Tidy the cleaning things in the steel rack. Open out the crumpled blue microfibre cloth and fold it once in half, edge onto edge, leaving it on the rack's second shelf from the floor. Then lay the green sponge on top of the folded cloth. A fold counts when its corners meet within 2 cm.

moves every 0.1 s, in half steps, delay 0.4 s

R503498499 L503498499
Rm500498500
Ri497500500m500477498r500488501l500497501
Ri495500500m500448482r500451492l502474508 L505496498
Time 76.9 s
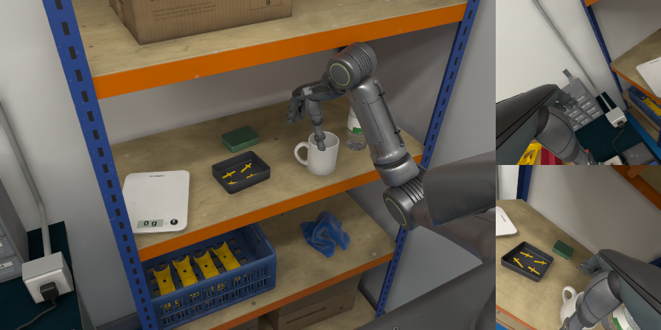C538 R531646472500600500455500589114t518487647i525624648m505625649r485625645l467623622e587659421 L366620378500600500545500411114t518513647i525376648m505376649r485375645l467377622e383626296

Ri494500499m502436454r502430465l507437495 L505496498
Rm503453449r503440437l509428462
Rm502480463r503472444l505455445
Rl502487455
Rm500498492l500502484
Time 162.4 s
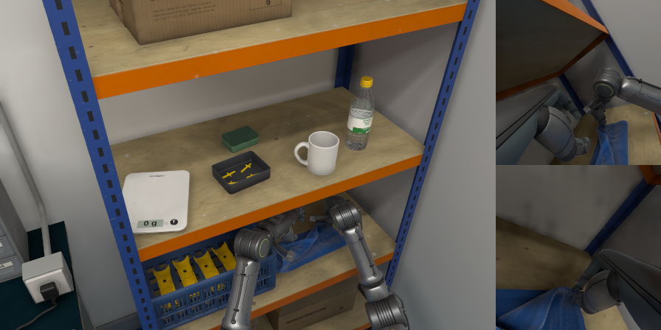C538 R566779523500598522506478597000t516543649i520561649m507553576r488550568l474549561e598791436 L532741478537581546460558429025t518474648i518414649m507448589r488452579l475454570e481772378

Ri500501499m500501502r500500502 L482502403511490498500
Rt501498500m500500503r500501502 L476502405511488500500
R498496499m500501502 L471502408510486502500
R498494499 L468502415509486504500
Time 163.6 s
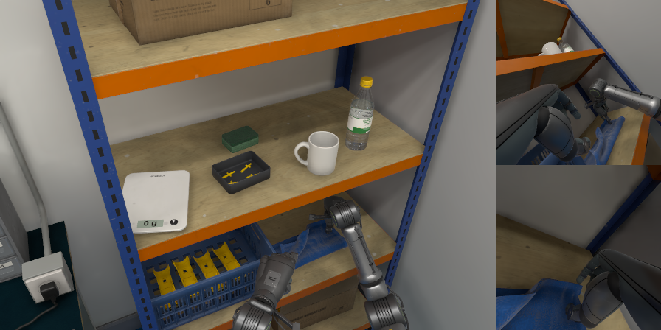C538 R565778524499598519505481598029t518523648i518588649m508552589r488548578l475546571e597787436 L524741439528570566473572436025t518474648i518414649m507448589r488452579l475454570e483803375

R415486454489476517500
R418498447489474517500
R421510444486474518500
R433514446490476515500
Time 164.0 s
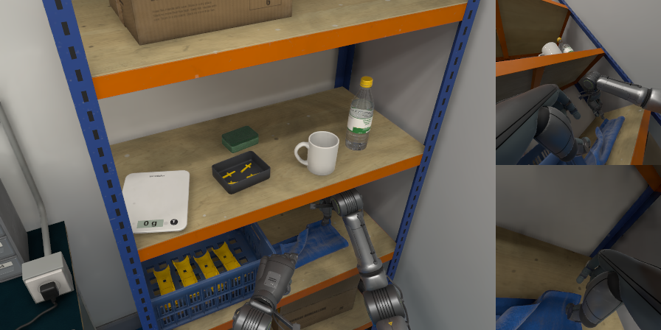C538 R557767520490599513496487599028t518524648i518588649m508552589r488548578l475546571e593777436 L524741439528570566472571436025t518474648i518414649m507448589r488452579l475454570e482802375

R446514456491480513500
R465508467494486510500
R481504482
hold
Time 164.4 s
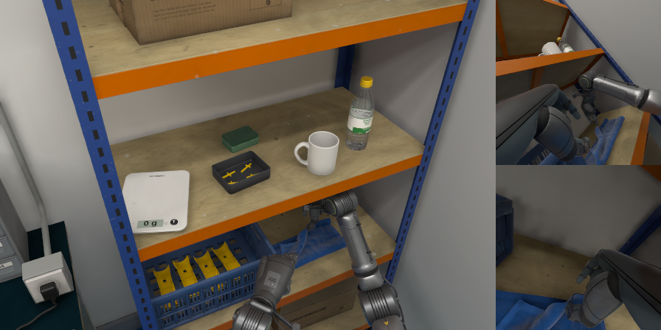C538 R542767511479598504482492598028t518524648i518588649m508552589r488548578l475546571e590779436 L524741439528570566472571436025t518474648i518414649m507448589r488452579l475454570e482802375

hold
R501498498
hold
hold
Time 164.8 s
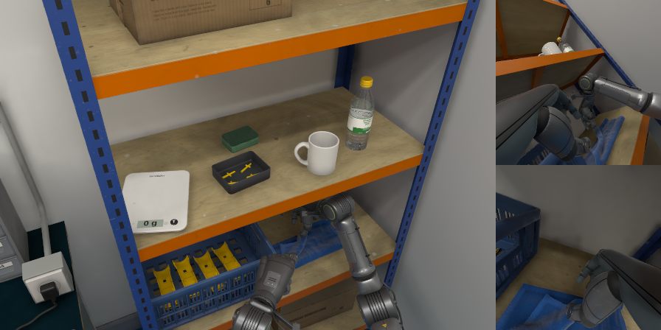C538 R536769506474596499475494597028t518524648i518588649m508552589r488548578l475546571e590781436 L524741439528570566472571436025t518474648i518414649m507448589r488452579l475454570e482802375

R482504485498506499500
R464510471496512499500
R449522459496516499500
R448530456496518499500
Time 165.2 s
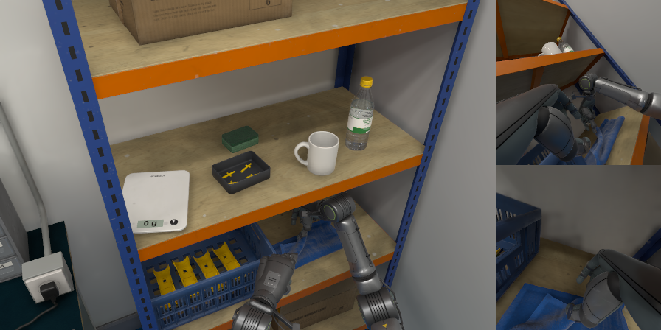C538 R536769506473596499475494597028t518524648i518588649m508552589r488548578l475546571e591782436 L524741439528570566472571436025t518474648i518414649m507448589r488452579l475454570e482802375

R460540465496514499500
R474546477496510499500
R489544489
R496536494498502499500
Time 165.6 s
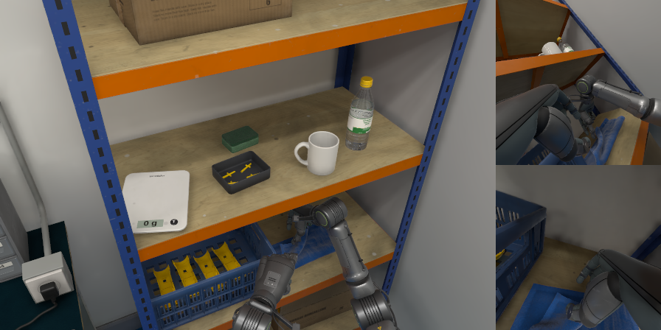C538 R529773500474596499483496599028t518524648i518588649m508552589r488548578l475546571e584786435 L524741439528570566472571436025t518474648i518414649m507448589r488452579l475454570e482802375

hold
R499506497498500499500
hold
hold
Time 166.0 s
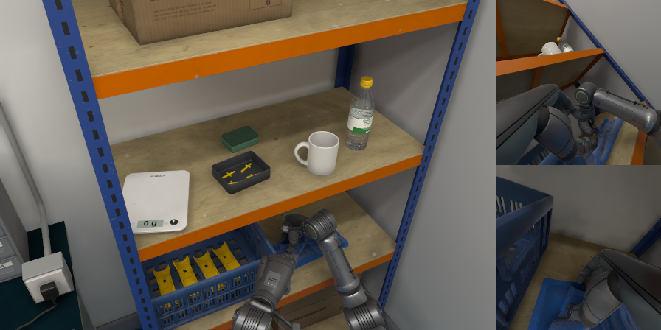C538 R526781498474597499488498599028t518524648i518588649m508552589r488548578l475546571e582794433 L524741439528570566472571436025t518474648i518414649m507448589r488452579l475454570e482802375

R501498498
hold
hold
R500496496502500501500t500503500i500497500
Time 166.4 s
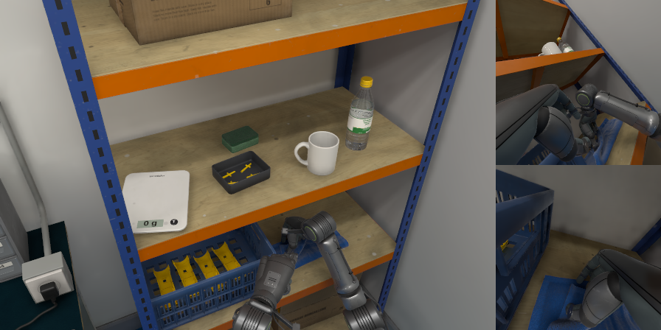C538 R526782498474597498488499599028t518524648i518588649m508552589r488548578l475546571e582794433 L524741439528570566472571436025t518474648i518414649m507448589r488452579l475454570e482802375

R500496494504502500500t500504500i500496500
R501496492t500504500i500496500
R500498489t500504500i500496500
R500498489t499504500i499496500
R500498489i499496500
R501496492t500503500i500496500
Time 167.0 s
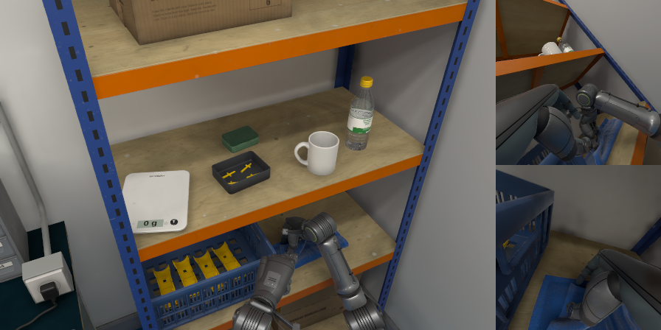C538 R526782497475597499489498599023t518527648i518585649m508552589r488548578l475546571e582795433 L524741439528570566472571436025t518474648i518414649m507448589r488452579l475454570e482802375

R499496491t500504500i500495500
R499496491i500495500
R500498489t500504500i500495500
R502498490t500504500i501495500
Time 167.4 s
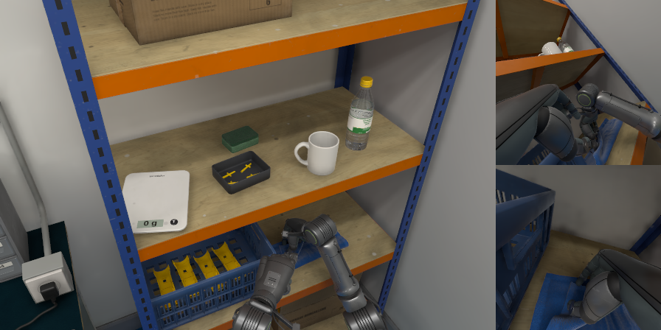C538 R526782496475597500489497599017t518531648i518581649m508552589r488548578l475546571e582796433 L524741439528570566472571436025t518474648i518414649m507448589r488452579l475454570e482802375

R502498490i501495500
R501498492t500503500i501495500
R499498491t499504500i500495500
R499498491i500495500
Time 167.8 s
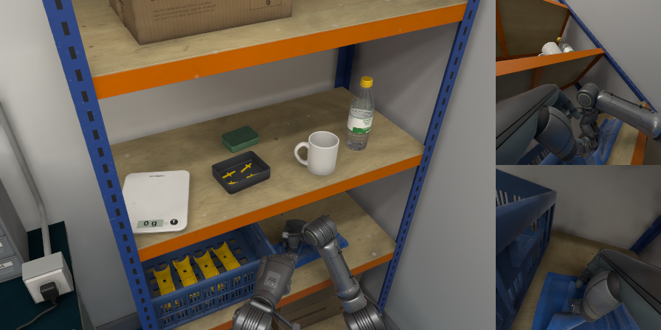C538 R526782494475597500489497599010t518536648i518575649m508552589r488548578l475546571e582797433 L524741439528570566472571436025t518474648i518414649m507448589r488452579l475454570e482802375

R499498491t499504500i500495500
Rt500504500i501494500
R500496496t500504500i501494500
R501492498t500504500i501494499
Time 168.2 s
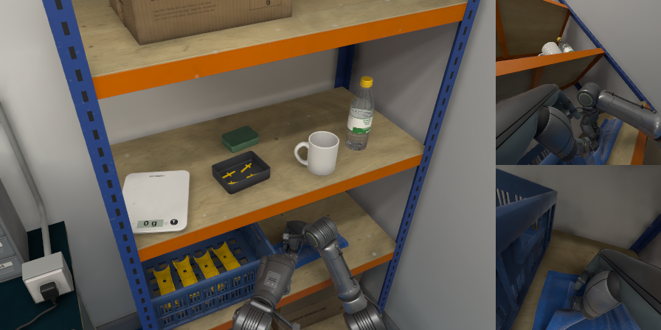C538 R526782493475597500489497599002t518540648i519569650m508552589r488548578l475546571e582797433 L524741439528570566472571436025t518474648i518414649m507448589r488452579l475454570e482802375

R498484499t500504500i501493499
R497476501t500504500
R495470502t500505500
R494470504t500506500
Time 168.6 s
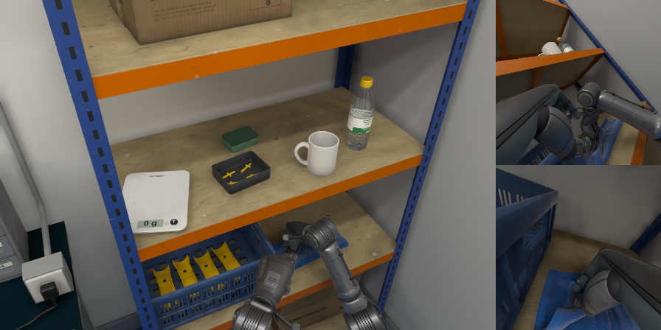C538 R526782492475597500489497599000t518545648i520563650m508552589r488548578l475546571e582797433 L524741439528570566472571436025t518474648i518414649m507448589r488452579l475454570e482802375

R494472504t500507499
Rt500507499i500498499
R498488499t500506498i500496499m500500499
Rt501508497i501493498m500500497r500500499l500500499
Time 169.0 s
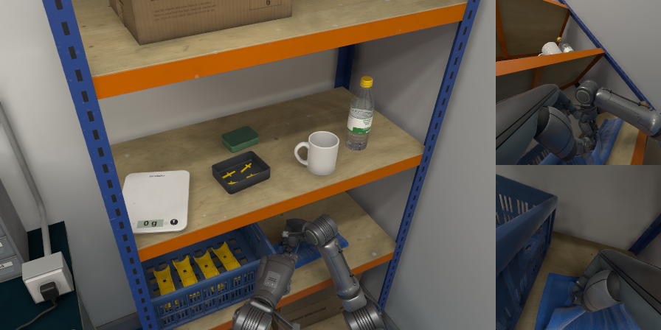C538 R526778493475597500489498599000t518547649i520561649m508552589r488548578l475546571e581794433 L524741439528570566472571436025t518474648i518414649m507448589r488452579l475454570e482802375

Rt501504498i501495499m500500496r500500497l500501498
Rm500500498r500500498
Rl500500499
Rt501504499
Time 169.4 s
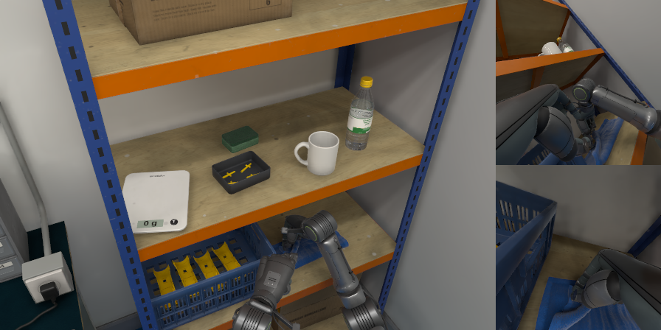C538 R525776493475597500489497599000t517549649i519563650m508552588r488548578l475546570e580792433 L524741439528570566472571436025t518474648i518414649m507448589r488452579l475454570e482802375

Ri500497499
Ri500498499
Rt500503499i500499500
Rt500503499i500501500m500500501r500500501l501500501
Rt500502499m500500502r500500502
Rt500504499
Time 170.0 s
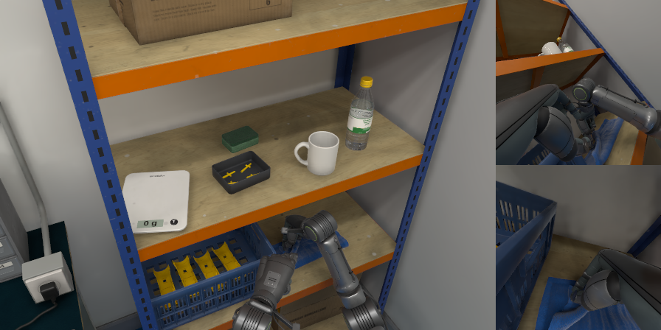C538 R525776493475597500489497599000t517547649i520561649m508552585r488548576l474547569e580792433 L524741439528570566472571436025t518474648i518414649m507448589r488452579l475454570e482802375

Rt500503499l500500501
Rm500500501
Ri500502501r500500501
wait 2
Rt501505498i501498499r500500499
Rt501506498m500500498r500500498l500500499
Rt501505498i500498499l500500498
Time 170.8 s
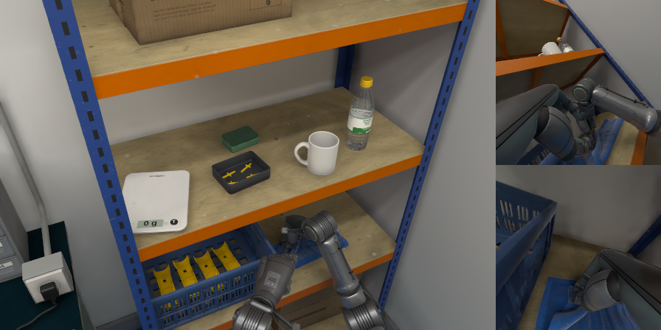C538 R525776493475597500489497599000t517546649i520561649m508552588r489548578l475547570e580792433 L524741439528570566472571436025t518474648i518414649m507448589r488452579l475454570e482802375

Rt500504499i499501500l500500499
Ri499502500
Rm500500501r500500501
Rt500504499
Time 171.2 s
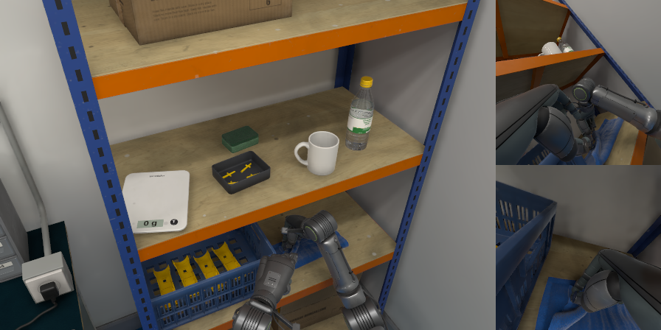C538 R525776493475597500489497599000t517546648i521560649m508552587r489548577l475547570e580792433 L524741439528570566472571436025t518474648i518414649m507448589r488452579l475454570e482802375

Ri500503501l501500501
R500498500500498500500t501502499i500504501
R499498502500496500500t501494500i499512502m500500501
R499498504500494500500t500483500i498521501r500500501l500500501
R498498506500490500500t500479499i497525501m500500501
R498498510501488503500t500484499i499518498
R498498510501488503500i499509498
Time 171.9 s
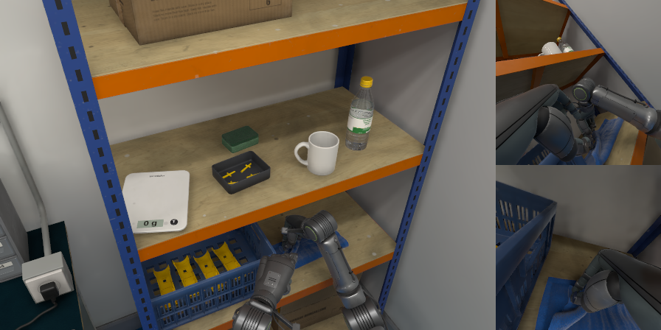C538 R525776494475597499488497599000t517546648i520561650m508552587r489548578l475547570e581791433 L524741439528570566472571436025t518474648i518414649m507448589r488452579l475454570e482802375

R498498510501488503500t501498500
R498498510500488500500i499500500
R498498510500488500500i500499500
R497498507500490500500t500501500
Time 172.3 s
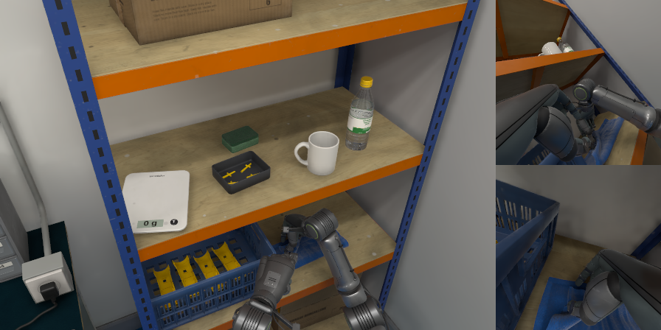C538 R525776495474597498482497598025t517526647i518585650m508552588r489548578l475547571e582791434 L524741439528570566472571436025t518474648i518414649m507448589r488452579l475454570e482802375

R498500506502492501500
R499504502
R500510500
R501518498
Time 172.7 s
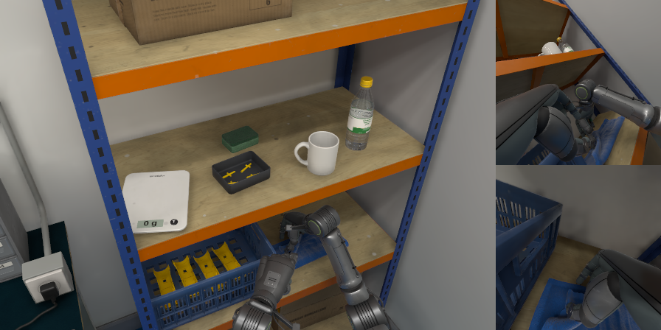C538 R525776497474597496475498597026t518525648i518586649m508552588r489548578l475547571e583789434 L524741439528570566472571436025t518474648i518414649m507448589r488452579l475454570e482802375

R499522497
R499524497
R499520497
R499514497
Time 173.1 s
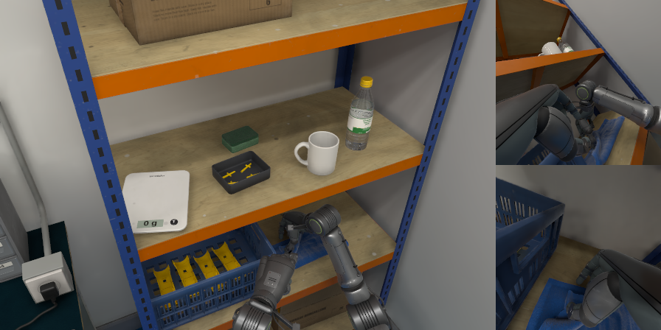C538 R525777498474596496473497596026t518526648i518586649m508552588r489548578l475547571e584791434 L524741439528570566472571436025t518474648i518414649m507448589r488452579l475454570e482802375

R501508498i500499500
hold
hold
R501500498498504499500t500500501i500499500
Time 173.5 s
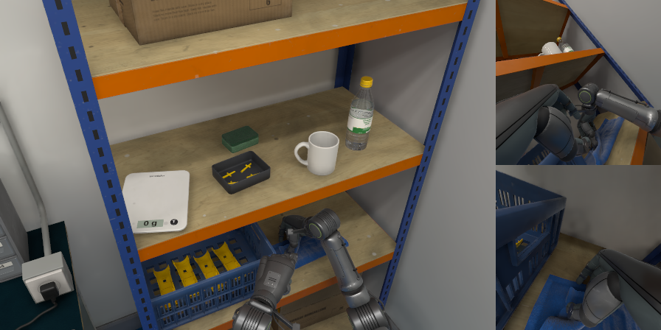C538 R525782497474596496473497596025t518526648i518586649m508552588r489548578l475547571e585794434 L524741439528570566472571436025t518474648i518414649m507448589r488452579l475454570e482802375

R501500496496506499500t500503501i500495500
R500500494496506499500t500504500
R501500492t500505500i500494500
R502500490t500505500i500494500
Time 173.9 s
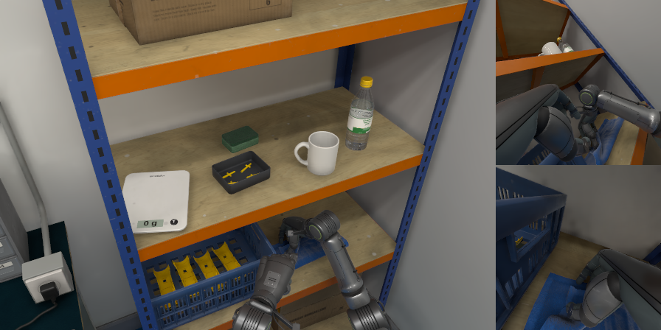C538 R525783497474596496473497596025t518526648i518585649m508552588r489548578l475547571e585795434 L524741439528570566472571436025t518474648i518414649m507448589r488452579l475454570e482802375

Ri500494500
R501498492t499504500i500494500
R501498492t499505500i500494500
R501498492i500494500
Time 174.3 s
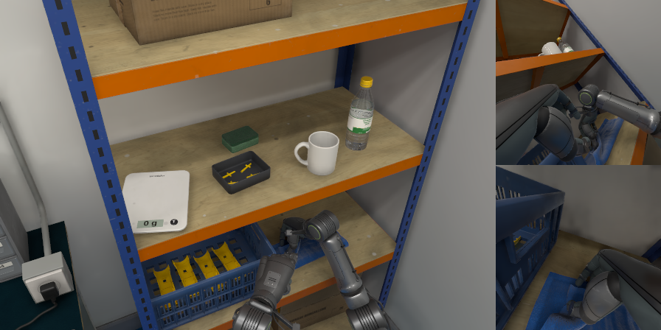C538 R525783496474597495476499597017t518531648i518579650m508552588r489548578l475547571e584795434 L524741439528570566472571436025t518474648i518414649m507448589r488452579l475454570e482802375

R501498492t500505500i501493500
R501498492t500505500i501493500
R501498492t500505500i501493500
R501498492t500505500i501493500
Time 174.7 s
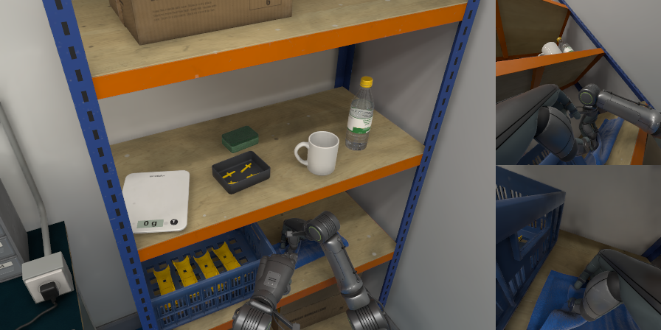C538 R525783495474597495476499597008t518536648i518572650m508552588r489548578l475547571e585795434 L524741439528570566472571436025t518474648i518414649m507448589r488452579l475454570e482802375

R501500492t499506500i501492499
Rt499506500i501492498
R500500494t500507499
Rt500503499i501497499
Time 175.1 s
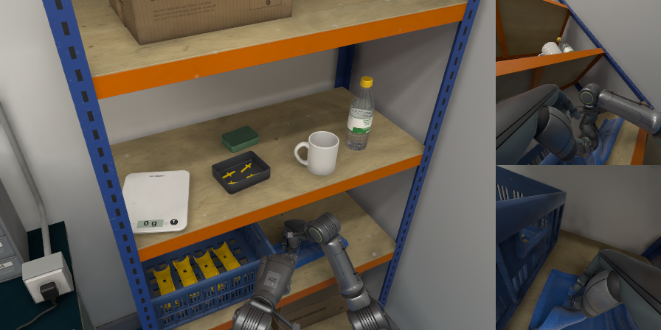C538 R526783494474597495476499597000t518541648i519566651m508552588r489548578l475547571e585796434 L524741439528570566472571436025t518474648i518414649m507448589r488452579l475454570e482802375

Rt500508497i501491497m500500499r500500499l500500499
R500494500t501512496i502488496m500500496r500500497l500500497
R498486499t500516495i502486495r500500496l501500497
R497478501m500500496l501501497
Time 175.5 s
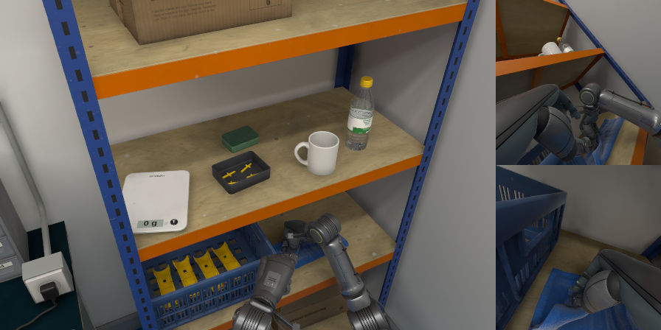C538 R526783493474597495476499597000t518543649i520564650m508552588r489548578l475547571e585796434 L524741439528570566472571436025t518474648i518414649m507448589r488452579l475454570e482802375

R495470502m500500496r500500497l501501497
R494468504m500500496r499500497l501501497
R494472504m500500496r499500497l500500497
R496480500m500500496r500501497l500500497
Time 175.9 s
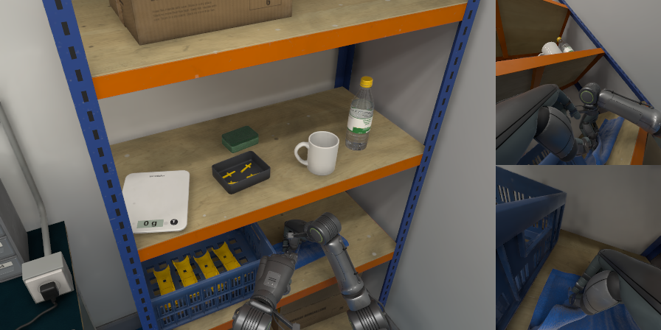C538 R526781493474597494476499597000t518542649i520561649m508552584r489548575l475547568e585795434 L524741439528570566472571436025t518474648i518414649m507448589r488452579l475454570e482802375

R498490499r500501497
Rm500500497r500501497l500501497
Rm500501497r500501497
hold
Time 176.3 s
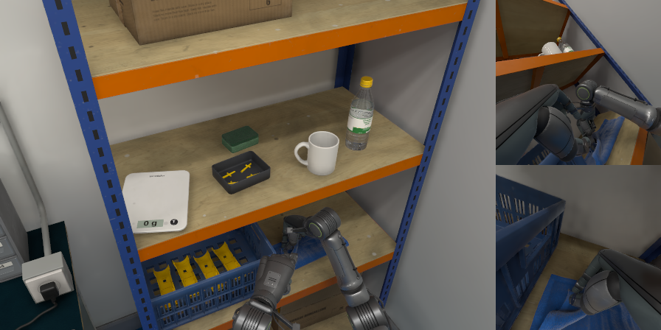C538 R525777494474597494476499597000t518542649i520561649m508552579r488548571l475548564e583791434 L524741439528570566472571436025t518474648i518414649m507448589r488452579l475454570e482802375

R498496499r499502499l500501499
R493488502503498503500m500501499r499502499
R484480502503494508500
R475476503504492512500r500501499
R471480504503490514500
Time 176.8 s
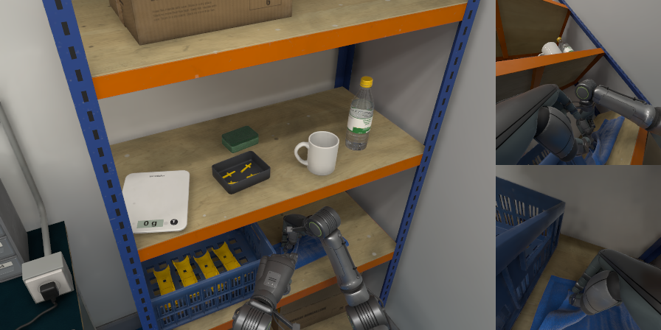C538 R525777494474597495476499597000t518542649i520561649m508553575r489549568l474549561e583790434 L524741439528570566472571436025t518474648i518414649m507448589r488452579l475454570e482802375

R466488504501488513500
R463498501501486513500
R463510496499486513500
R467520496499486513500
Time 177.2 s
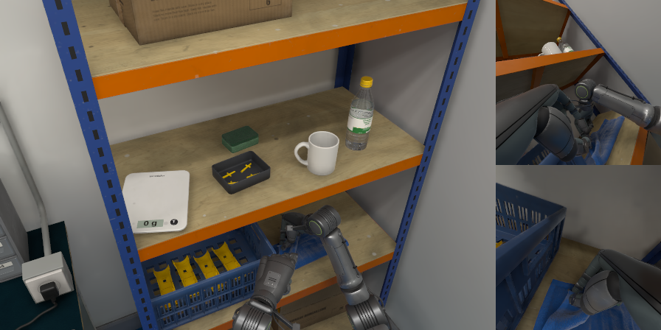C538 R522774495470595495473496596000t518542649i520561649m508554574r488551567l474550561e583789434 L524741439528570566472571436025t518474648i518414649m507448589r488452579l475454570e482802375

R472526496498488510500
R479526494497490507500
R485518494
hold
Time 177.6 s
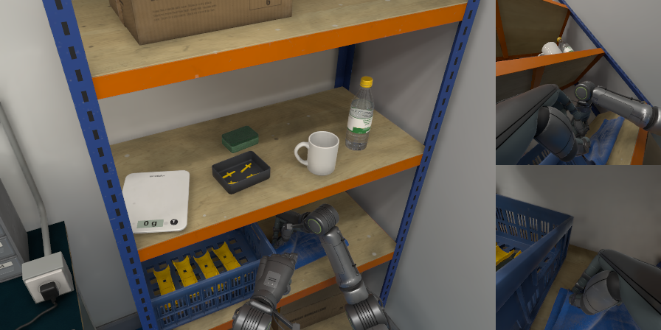C538 R515774495464593493465494594000t518542649i520561649m508554574r488551567l474550560e582790434 L524741439528570566472571436025t518474648i518414649m507448589r488452579l475454570e482802375

hold
Rt500517495
hold
hold
